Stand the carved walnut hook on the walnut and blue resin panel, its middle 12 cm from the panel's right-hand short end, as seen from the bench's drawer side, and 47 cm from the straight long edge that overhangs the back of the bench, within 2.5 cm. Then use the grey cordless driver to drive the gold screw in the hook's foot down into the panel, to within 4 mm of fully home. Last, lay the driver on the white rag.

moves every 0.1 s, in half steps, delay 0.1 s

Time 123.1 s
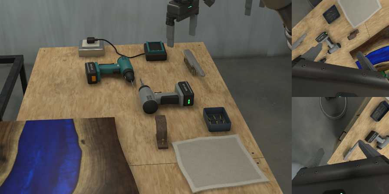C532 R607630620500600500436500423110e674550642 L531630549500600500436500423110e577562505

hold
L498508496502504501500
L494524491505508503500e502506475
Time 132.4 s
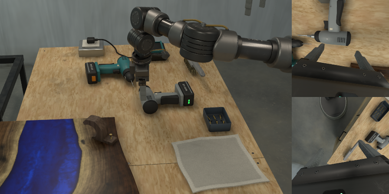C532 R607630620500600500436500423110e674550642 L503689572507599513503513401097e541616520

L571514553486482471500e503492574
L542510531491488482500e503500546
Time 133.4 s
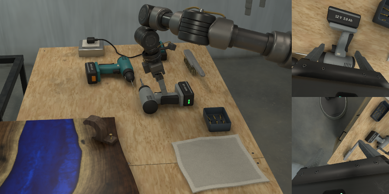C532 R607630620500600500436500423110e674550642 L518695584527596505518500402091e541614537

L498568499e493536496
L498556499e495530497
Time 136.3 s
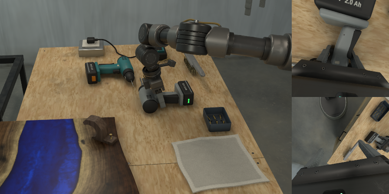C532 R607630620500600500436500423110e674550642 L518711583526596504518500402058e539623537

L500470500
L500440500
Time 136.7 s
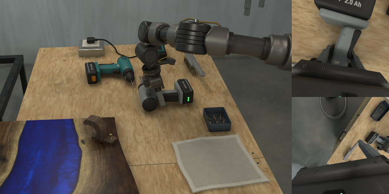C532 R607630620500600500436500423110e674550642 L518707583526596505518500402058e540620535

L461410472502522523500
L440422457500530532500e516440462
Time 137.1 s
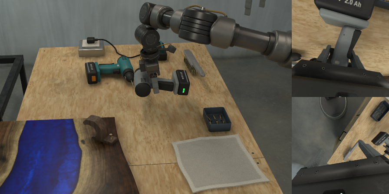C532 R607630620500600500436500423110e674550642 L510691578512599502504502400058e542609531

L420430439497540544500e517458439
L422428440496540545500e519464433
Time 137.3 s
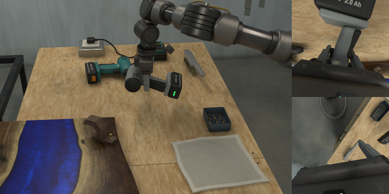C532 R607630620500600500436500423110e674550642 L502685572498600501490501401058e543604526

L423430439493540546500e520470431
L426432438491540545500e519480429
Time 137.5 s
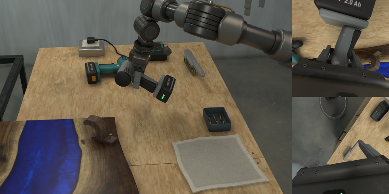C532 R607630620500600500436500423110e674550642 L494679566482598501476497403058e545601519

L427436436490538544500e518494427
L430438436487536544500e516508422
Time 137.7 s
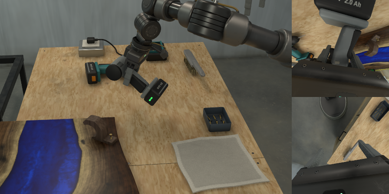C532 R607630620500600500436500423110e674550642 L486673560467595501463489408058e547599512

L434440436486536546500e513530417
L440440438483534547500e514540415
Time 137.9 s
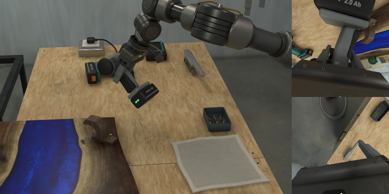C532 R607630620500600500436500423110e674550642 L478667553454589503454478414058e549600504

L446442437481532545500e518546416
L452442436479532546500e521556415
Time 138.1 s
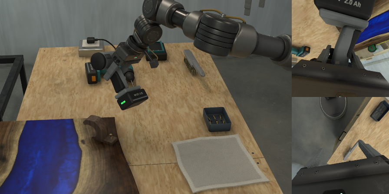C532 R607630620500600500436500423110e674550642 L472662547441580504448465422058e550604496

L455446434476530546500e529556414
L464452432473528547500
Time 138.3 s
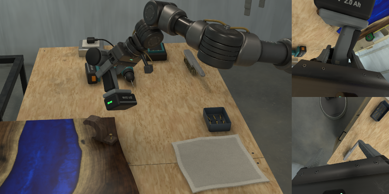C532 R607630620500600500436500423110e674550642 L466658540429570506446451432058e552609487

L470458434473526547500
L480464433470522548500
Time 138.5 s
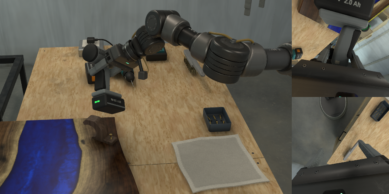C532 R607630620500600500436500423110e674550642 L462654534420559508448437442058e555614479

L487468433469520546500
L497474433467518545500
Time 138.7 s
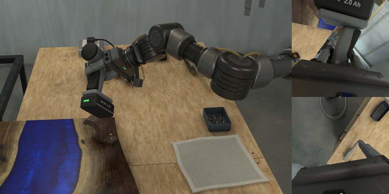C532 R607630620500600500436500423110e674550642 L459651527412546510455423454058e560622471

L505476431464516546500
L514478432463512545500
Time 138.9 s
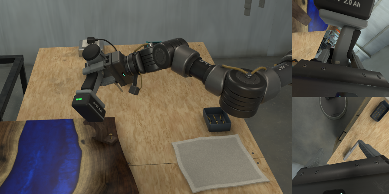C532 R607630620500600500436500423110e674550642 L458649522408537511462415464058e565630463

L519478436464510543500
L522484445467508538500
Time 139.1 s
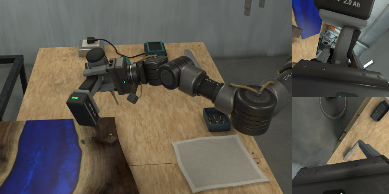C532 R607630620500600500436500423110e674550642 L459648513403520512478404481058e572639457

L521492454470506533500
L516504472480504523500e526512483
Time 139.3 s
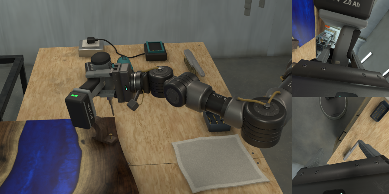C532 R607630620500600500436500423110e674550642 L460647507401509514490401493058e577644453

L511516488489500512500e510492492
L507518497e498486499
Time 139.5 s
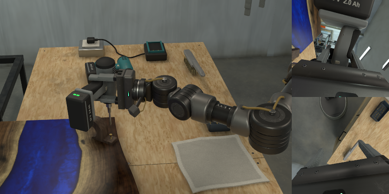C532 R607630620500600500436500423110e674550642 L462648503401501515499400501058e580646451

L503512502e497488501
Le500494500
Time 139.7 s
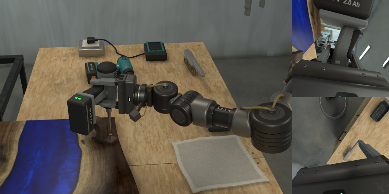C532 R607630620500600500436500423110e674550642 L462651503401500514500400503058e581644451

hold
hold
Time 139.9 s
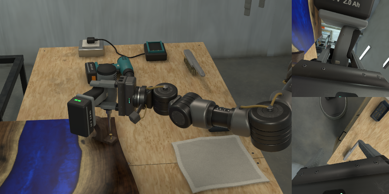C532 R607630620500600500436500423110e674550642 L462652503401500514500400503058e580644451

hold
hold
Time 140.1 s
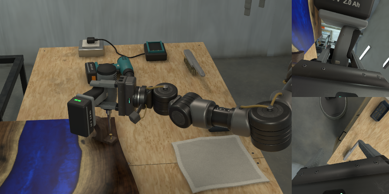C532 R607630620500600500436500423110e674550642 L462652503401500514500400502058e580644451

hold
hold
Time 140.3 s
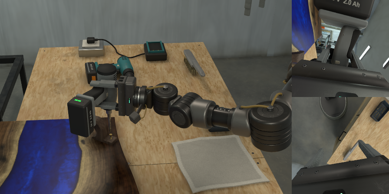C532 R607630620500600500436500423110e674550642 L462652503401500514500400502058e580644451

hold
hold
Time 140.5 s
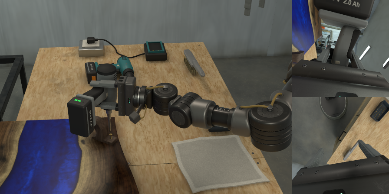C532 R607630620500600500436500423110e674550642 L462652503401500514500400502058e580644451

hold
hold
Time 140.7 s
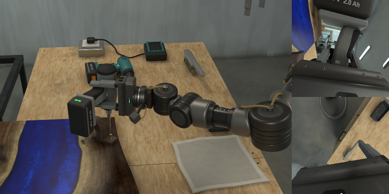C532 R607630620500600500436500423110e674550642 L462652503401500514500400502058e580644451

hold
hold
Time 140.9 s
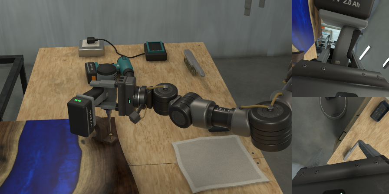C532 R607630620500600500436500423110e674550642 L462652503401500514500400502058e580644451

hold
hold
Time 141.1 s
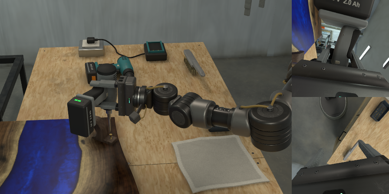C532 R607630620500600500436500423110e674550642 L462652503401500514500400502058e580644451

hold
hold
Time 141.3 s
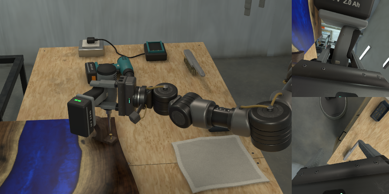C532 R607630620500600500436500423110e674550642 L462652503401500514500400502058e580644451

hold
hold
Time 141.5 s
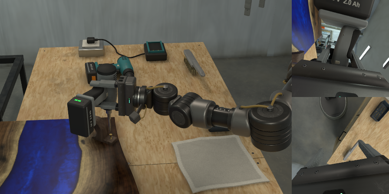C532 R607630620500600500436500423110e674550642 L462652503401500514500400502058e580644451

hold
hold
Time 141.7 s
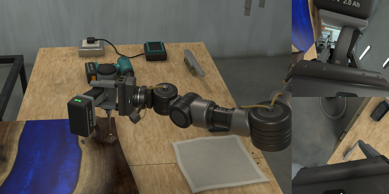C532 R607630620500600500436500423110e674550642 L462652503401500514500400502058e580644451

hold
hold
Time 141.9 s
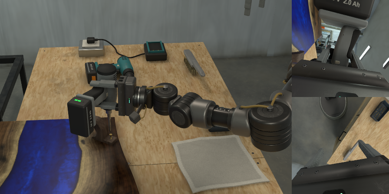C532 R607630620500600500436500423110e674550642 L462652503401500514500400502058e580644451

hold
hold
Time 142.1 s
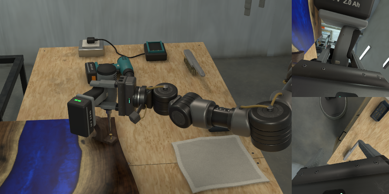C532 R607630620500600500436500423110e674550642 L462652503401500514500400502058e580644451

hold
hold
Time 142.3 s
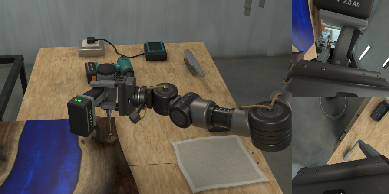C532 R607630620500600500436500423110e674550642 L462652503401500514500400502058e580644451

hold
hold
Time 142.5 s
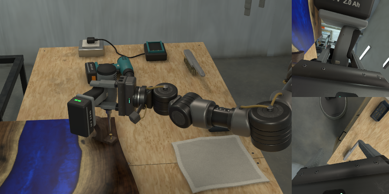C532 R607630620500600500436500423110e674550642 L462652503401500514500400502058e580644451

hold
hold
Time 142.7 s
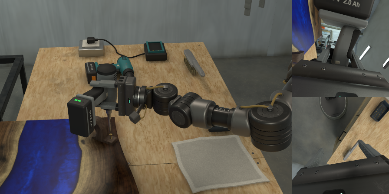C532 R607630620500600500436500423110e674550642 L462652503401500514500400502058e580644451

hold
hold
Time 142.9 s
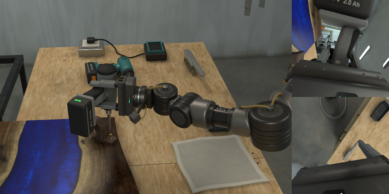C532 R607630620500600500436500423110e674550642 L462652503401500514500400502058e580644451

hold
hold
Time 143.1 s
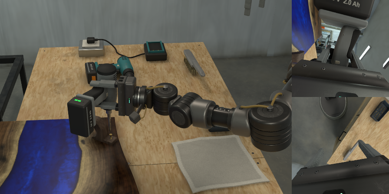C532 R607630620500600500436500423110e674550642 L462652503401500514500400502058e580644451

hold
hold
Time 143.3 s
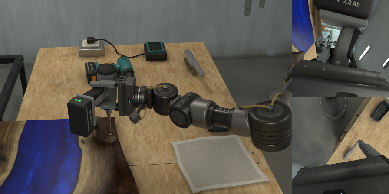C532 R607630620500600500436500423110e674550642 L462652503401500514500400502058e580644451

L505500503
L506506506
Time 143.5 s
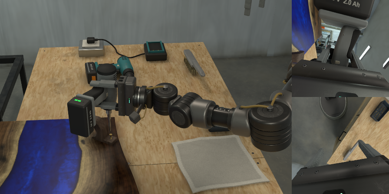C532 R607630620500600500436500423110e674550642 L462652503401500514500400502058e580644451

L506508506e493490503
L505504503e497486501
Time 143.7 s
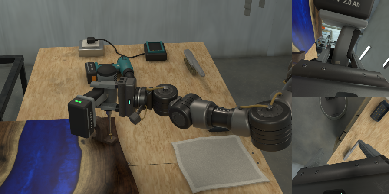C532 R607630620500600500436500423110e674550642 L462653503401500514500400502058e580644451

L505502503
L504502501
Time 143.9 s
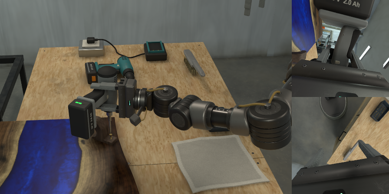C532 R607630620500600500436500423110e674550642 L462655504401500514500400502058e579642452

L504502501495500504500
L503504499492500504500
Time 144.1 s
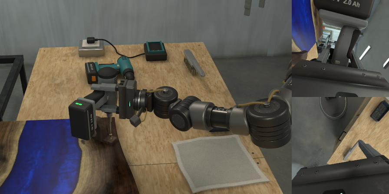C532 R607630620500600500436500423110e674550642 L462655504401500514500400502058e579642452

L500508500491500503500
L497510501492500502500e495490504
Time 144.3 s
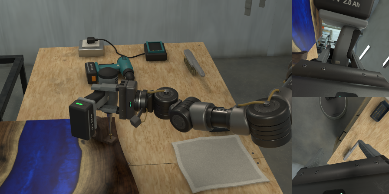C532 R607630620500600500436500423110e674550642 L463655504401499514502400503058e579641452

L498510499
L500510500
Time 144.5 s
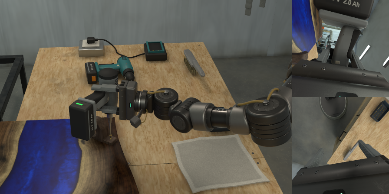C532 R608630620500600500436500423110e674550642 L463656504401499514502400504058e578641452

hold
L500508500
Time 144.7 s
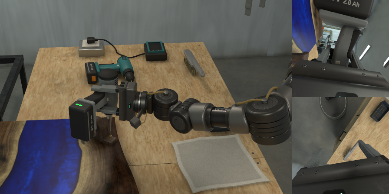C532 R607630620500600500436500423110e674550642 L462656504401499514502400504058e578640452

L500508500
L500508500
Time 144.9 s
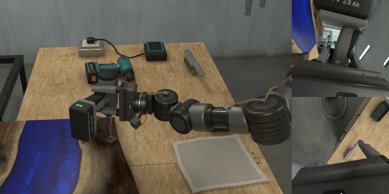C532 R607630620500600500436500423110e674550642 L462657504401499514502400504058e578640453

L500508500
L500508500
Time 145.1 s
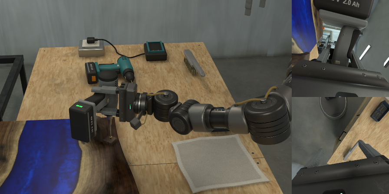C532 R607630620500600500436500423110e674550642 L462657504401499514502400504058e578640453

hold
L500506500
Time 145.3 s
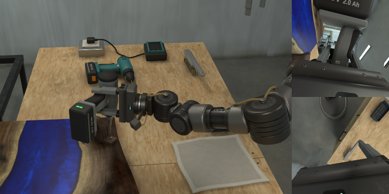C532 R607630620500600500436500423110e674550642 L462658504401499514502400504058e577640453

L500506500
L502506501
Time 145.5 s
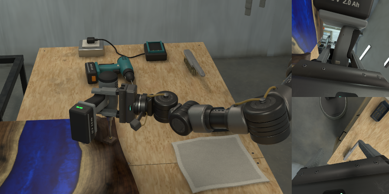C532 R607630620500600500436500423110e674550642 L462659503401499514502400504058e577640453

L502506501
L499506502
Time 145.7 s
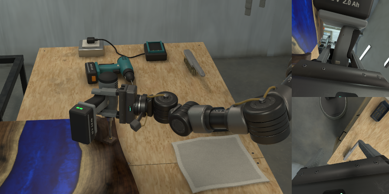C532 R607630620500600500436500423110e674550642 L462659503401499514502400504058e577640453

L499506502
hold
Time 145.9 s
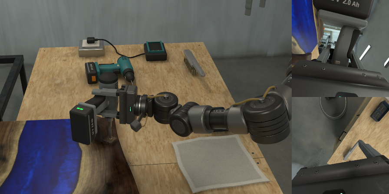C532 R607630620500600500436500423110e674550642 L462659503401499513502400504058e577640453

hold
hold
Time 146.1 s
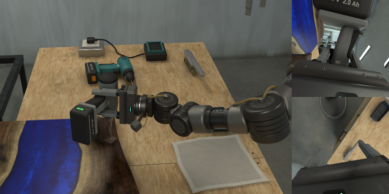C532 R608629620500600500436500423110e674550642 L463659503401499513502400504058e577640453

L499500502
L501494503497504501500
L502478501500504500500
